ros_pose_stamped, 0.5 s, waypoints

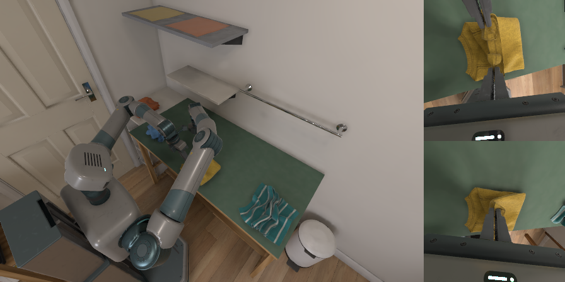R 615 46 104, -18 -31 -93, 2 -95 32, 4. L 497 45 103, 17 -32 -93, -4 -95 32, 4. Base. Camera 75 -496 995, 52 44 -73, 66 -75 2
right_pose: {position: {x: 0.6149, y: 0.0461, z: 0.1044}, orientation: {x: 0.983, y: -0.004, z: -0.090, w: 0.160}}
right_gripper: {position: 0.0039}
left_pose: {position: {x: 0.4965, y: 0.0453, z: 0.1029}, orientation: {x: 0.983, y: -0.005, z: 0.086, w: 0.161}}
left_gripper: {position: 0.0040}
base: {forward: 0.0000, left: 0.0000, turn_left: 0.000}

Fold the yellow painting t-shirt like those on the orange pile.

right_pose: {position: {x: 0.6149, y: 0.0842, z: 0.0547}, orientation: {x: 0.979, y: -0.004, z: -0.088, w: 0.186}}
right_gripper: {position: 0.0063}
left_pose: {position: {x: 0.4968, y: 0.0832, z: 0.0534}, orientation: {x: 0.979, y: -0.002, z: 0.085, w: 0.186}}
left_gripper: {position: 0.0061}
base: {forward: 0.0001, left: 0.0000, turn_left: 0.000}
